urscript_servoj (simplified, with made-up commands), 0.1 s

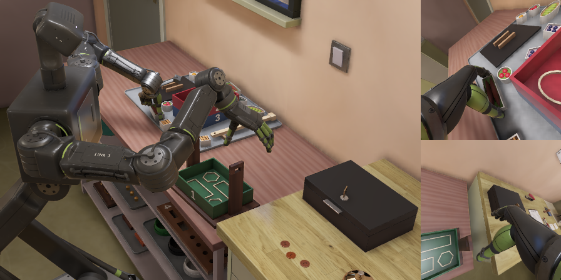R joints 94 18 -71 88 -122 96 -117, 559 -29 275, 0 0 -100, 100 0 0, 96, tips 15 -12 123, 21 106 124, 4 106 125, -13 107 122, -28 104 102. L joints 94 111 -121 126 38 -94 140, 198 577 27, 10 11 -99, 40 -91 -6, 94, tips 16 7 124, 24 -103 125, 6 -101 125, -10 -40 61, -21 -40 55. Torso joints 363. Base. Camera 543 -1333 1108, -6 84 -54, 100 7 0
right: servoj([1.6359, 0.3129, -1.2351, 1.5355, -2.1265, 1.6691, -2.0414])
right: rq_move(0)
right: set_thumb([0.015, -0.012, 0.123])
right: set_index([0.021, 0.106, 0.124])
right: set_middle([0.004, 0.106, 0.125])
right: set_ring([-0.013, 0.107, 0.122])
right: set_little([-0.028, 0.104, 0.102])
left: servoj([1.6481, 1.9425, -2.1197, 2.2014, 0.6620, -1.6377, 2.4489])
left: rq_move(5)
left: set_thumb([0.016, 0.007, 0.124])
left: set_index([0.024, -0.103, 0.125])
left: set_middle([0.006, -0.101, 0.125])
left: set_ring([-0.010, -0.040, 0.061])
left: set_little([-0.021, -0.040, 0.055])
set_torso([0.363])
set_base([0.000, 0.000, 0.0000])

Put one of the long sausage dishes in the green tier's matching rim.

left: rq_move(45)
left: set_thumb([0.016, -0.009, 0.127])
left: set_index([0.023, -0.094, 0.127])
left: set_middle([0.006, -0.092, 0.126])
left: set_ring([-0.010, -0.041, 0.058])
left: set_little([-0.021, -0.040, 0.053])
set_base([0.000, 0.000, 0.0002])
